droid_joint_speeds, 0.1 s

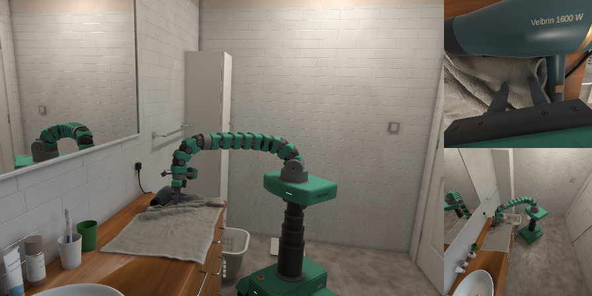R joints 53 26 -26 1 8 29 -145, 724 -179 212, 5 0 -100, -60 -80 -3, 40. Torso joints 276. Camera 1345 1153 799, -55 -81 -20, -83 55 3

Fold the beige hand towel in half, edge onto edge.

[0.01, 0.01, -0.01, 0.01, -0.01, -0.02, 0.00, 0.64, 0.000]
